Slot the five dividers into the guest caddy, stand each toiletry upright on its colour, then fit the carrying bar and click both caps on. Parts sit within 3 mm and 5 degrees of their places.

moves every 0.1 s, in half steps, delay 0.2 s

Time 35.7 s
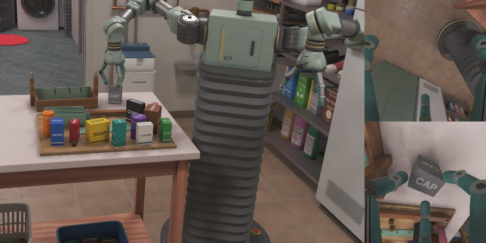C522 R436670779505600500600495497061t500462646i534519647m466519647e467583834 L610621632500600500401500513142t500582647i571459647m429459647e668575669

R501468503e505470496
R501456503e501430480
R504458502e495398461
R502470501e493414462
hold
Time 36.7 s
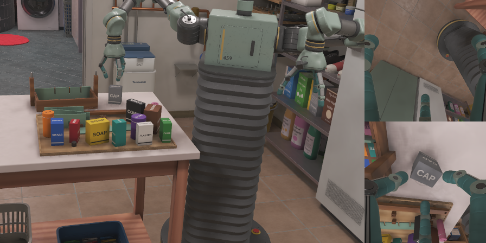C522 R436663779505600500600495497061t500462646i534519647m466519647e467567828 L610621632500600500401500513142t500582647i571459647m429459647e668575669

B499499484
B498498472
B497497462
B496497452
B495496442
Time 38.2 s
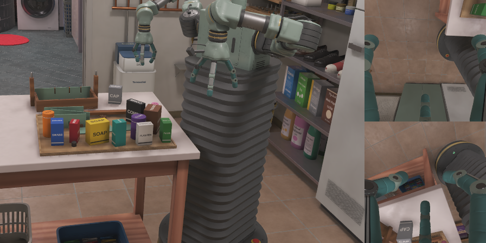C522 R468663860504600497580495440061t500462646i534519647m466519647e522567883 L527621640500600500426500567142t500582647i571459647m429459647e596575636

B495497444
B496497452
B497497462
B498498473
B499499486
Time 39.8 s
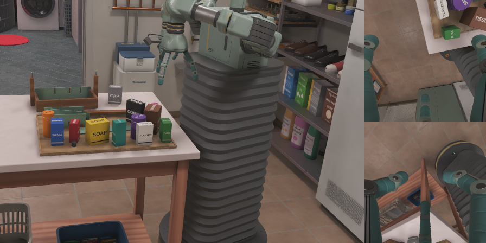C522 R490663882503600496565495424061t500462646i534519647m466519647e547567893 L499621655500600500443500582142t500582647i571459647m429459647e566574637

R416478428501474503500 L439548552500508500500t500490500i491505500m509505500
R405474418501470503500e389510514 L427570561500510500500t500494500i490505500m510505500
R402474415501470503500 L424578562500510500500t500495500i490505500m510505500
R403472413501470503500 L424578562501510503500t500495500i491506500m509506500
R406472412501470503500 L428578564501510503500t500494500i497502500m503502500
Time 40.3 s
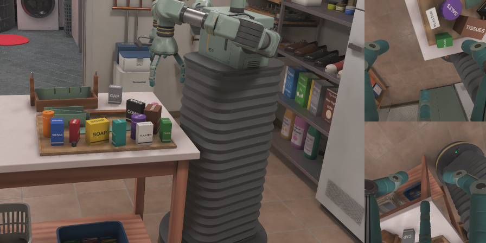C522 R474659868502600498577497437061t500462646i534519647m466519647e527567896 L488629664501600500447501585113t500566647i555468647m445468647e551580641

R407470410501468503500 L428578564501510503500t500493500i496502500m504502500
R407470410501468503500 L429578562499510502500t500492500i497502500m503502500
R410470405501466503500e373548479 L427578561499510502500t500496500i489506499m511506499
R414468401499466502500 L426578563500510500500t500501500i498501500m502501500
R424466395499462502500 L426578563502510501500t500498500
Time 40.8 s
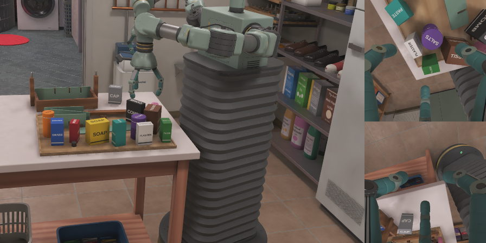C522 R452653849501600499590498457061t500462646i534519647m466519647e499572893 L470648678500600500454500589094t500556647i547473647m453473647e533590650

R437464392501460503500 L430574560501510503500
R454468399501460503500 L443568549501510503500
R470472412501464503500 L457562538
R479474424499470502500e405644436 L469558529499504502500
R489472417497468501500e407628419 L477562522499504502500e475552539
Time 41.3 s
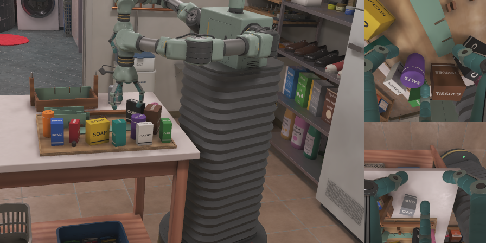C522 R436646826501600501599499486061t500462646i534519647m466519647e473592883 L454665691501600500461500592090t500554647i546473647m454473647e518601663

R496468405497464501500 L485566515
R504466394500458500500 L493570510
R511462388502454501500e418498398 L499562502
R520462389502454501500e430470405 L503542499
R526462390501454503500e439458409
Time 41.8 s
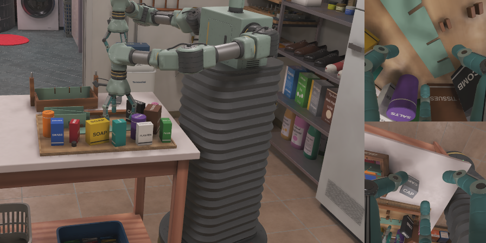C522 R434641806501600499599500513061t500462646i534519647m466519647e454609864 L449680695500600500463500593090t500553647i546473647m454473647e515612669

R530462391499454502500e446454406 L504500502
R531464394500454500500e452452407 L504498502e497504505
R527468406498460499500e464454418
R521472425498468499500e475458432
R514482451498480499500e486472459
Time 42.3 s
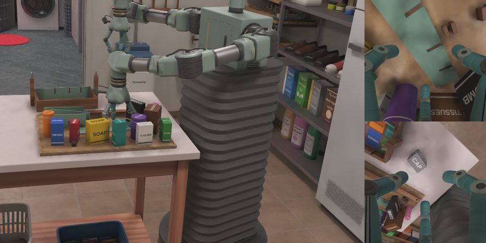C522 R439633781500600501588500548061t500462646i534519647m466519647e442599844 L450684695500600500463500593090t500553647i546473647m454473647e515614669

Re493486478
hold
hold
hold
hold
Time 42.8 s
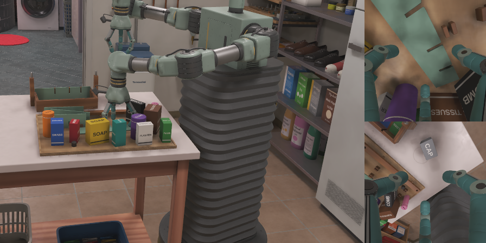C522 R441631773500600500582500558061t500462646i534519647m466519647e440595839 L449684695500600500463500593090t500553647i546473647m454473647e515613670

hold
hold
R504496497 L507496499
L507494499
hold
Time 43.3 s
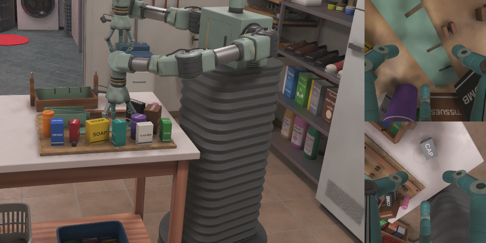C522 R441631773500600500582500558061t500462646i534519647m466519647e440595839 L449684695500600500463500593090t500553647i546473647m454473647e515613669

hold
hold
L503506499
L503514499
L503520499
L504520500
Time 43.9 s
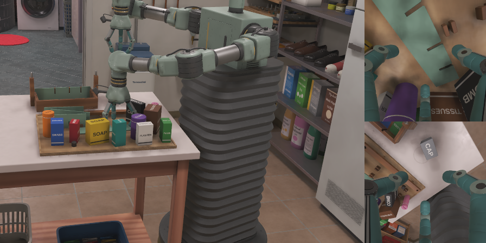C522 R441630773500600500582500558061t500462646i534519647m466519647e440595839 L450685695500600500463500593090t500553647i546473647m454473647e515614669

L504520500
L504518500
L503510499
hold
hold
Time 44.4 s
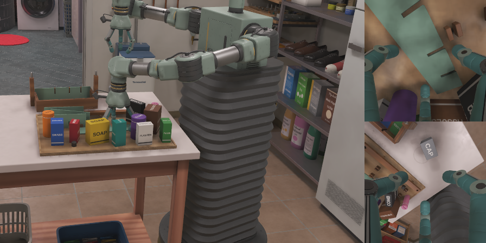C522 R441630773500600500582500558061t500462646i534519647m466519647e440595839 L450689695500600500463500593091t500553647i546473647m454473647e515617670

Lt500497500i497502500m503502500
Lt500489500i490506500m510506500
Lt500489500
Lt500489500i490506500m510506500
Lt500498499i497502499m504502499
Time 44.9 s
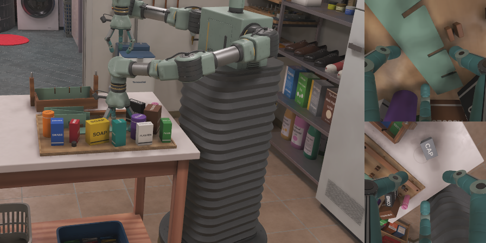C522 R441630773500600500582500558061t500462646i534519647m466519647e440595839 L450689695500600500463500593076t500545647i539477647m460477647e515617670

Lt500495499i494504499m507504499
Lm506504499
Lt500493499i493505499m507505499
Lt500493499i493505499m507505499
hold
Lt500493499
hold
L504498500501500498500
L503490499505500491500t500491498i493506498m507506498
L501478498507500483500
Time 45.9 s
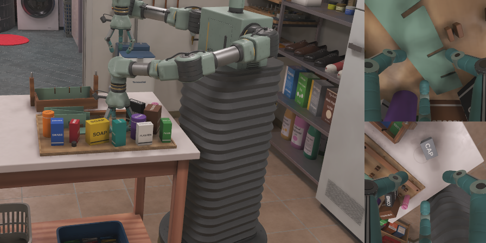C522 R441630773500600500582500558061t500462646i534519647m466519647e440595839 L450689695500600500463500593066t500542647i534479647m466478646e515617670

L496468498508498480500t500490499i491507498m508506498
L493462501508496480500
L489468508507484483500t500493499i495506499m503503500
L486478513506474489500t500496499i499505499m498499501
L484488518503462495500t500505500i507499501m492495502
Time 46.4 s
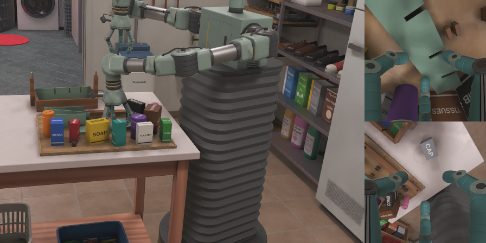C522 R441630773500600500582500558061t500462646i534519647m466519647e440595839 L449684694513599506461500592052t500537646i528479646m475485644e509612678

L484496518500456500500t500506501
L486500518499460502500m495497501
hold
hold
hold
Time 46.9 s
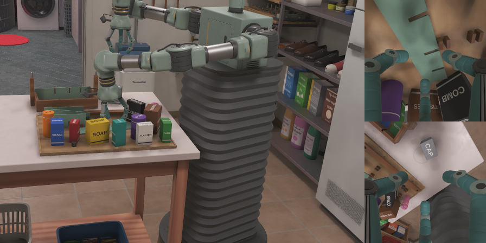C522 R441630773500600500582500558061t500462646i534519647m466519647e440595839 L444683698513599511437500578060t500538646i533481646m468481646e506613685

L509498500498504504500t500502500i502499500m498499500
L513498498497508505500t500511500i509495500m490495500
L515498497495512509500t500515500i513493500m487493500
L517498498495514509500
L517498498494514511500
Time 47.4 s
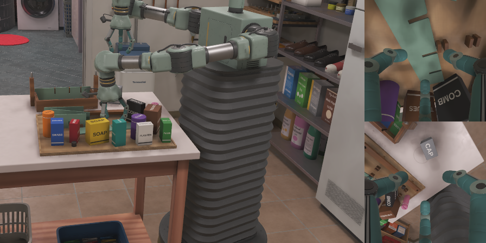C522 R441630773500600500582500558061t500462646i534519647m466519647e440595839 L445683698511599509438500578073t500545647i538478646m462478646e508613681

L516498499495514509500
L515498497494514508500i501499500
L515498497494514508500
L514500499494514508500
L514502499495514509500
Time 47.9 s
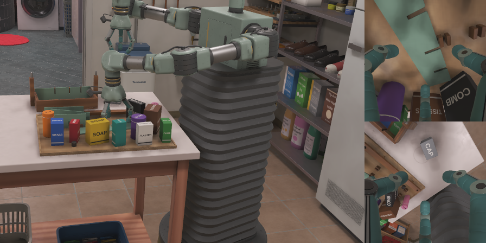C522 R441630773500600500582500558061t500462646i534519647m466519647e440595839 L447683698505600504447499585090t500553646i546474646m454474646e512613674

L514508499496512507500
L511516497497508505500
L508514497
hold
hold
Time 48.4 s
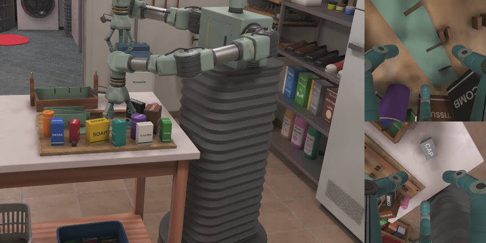C522 R441630773500600500582500558061t500462646i534519647m466519647e440595839 L449686697500600500455500589091t500553646i546473646m454474646e514614671

hold
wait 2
L503504499500502500500
L503512499498502499500
L502520501
L502518501498502499500
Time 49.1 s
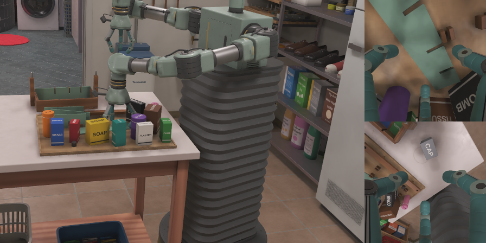C522 R441630773500600500582500558061t500462646i534519647m466519647e440595839 L449687697500600500455500590091t500553646i546473646m454474646e514615671

L504512500
hold
hold
hold
L503502499t500495501i496503501m504502501
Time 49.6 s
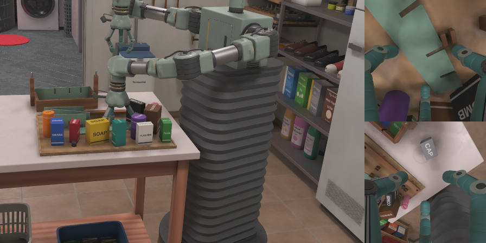C522 R441630773500600500582500558061t500462646i534519647m466519647e440595839 L449689697500600499456501590091t500554646i546473646m454474646e513616673

L503500499t500488500i489507500m511506500
Lt500488500
L505500498t500488500i490506500m510506500
L505500498t500497500i497502500m503502500
Lt500498499i496502499m503502499
Lm503502499
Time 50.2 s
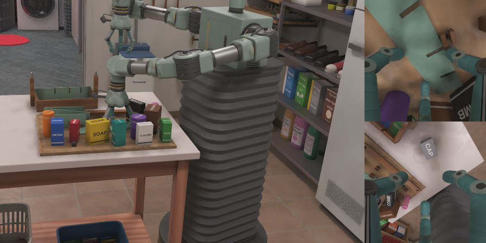C522 R441630773500600500582500558061t500462646i534519647m466519647e440595839 L449689697500600499456501590071t500544647i537478646m464478646e513616672

L505498498i497502500
L502486496504500493500
L498474495507500486500t500496500i497503500m503503500
L495462493511500479500i497503500m503503500
L495460497512498477500t500496500i497502500m503502500
L490468506509484482500t500496500i497502500m503502500
L484480517505470491500t500499500i499501500m501500500
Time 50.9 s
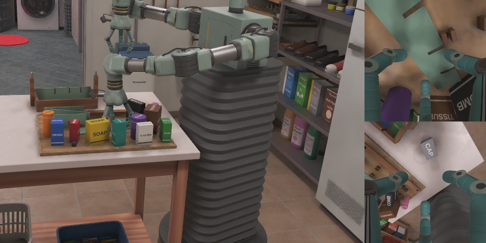C522 R441630773500600500582500558061t500462646i534519647m466519647e440595839 L448685696510599504456501590063t500540646i534480646m467481646e509612678

L487492516502472496500t500497500i496502500m504502500
Lt500500501i501499501m498499501
L504498502m498499501
Lt500501500i502499500
hold
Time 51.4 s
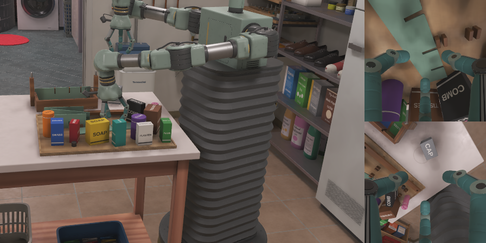C522 R441630773500600500582500558061t500462646i534519647m466519647e440595839 L445682699515598509443501582057t500537647i532482647m469482646e506612685

hold
L504496500499504502500t500509500i507496500m492496500
L505496498499510506500t500516500i514492500m486492500
L505496498497518510500t500514500
L506498497498522512500
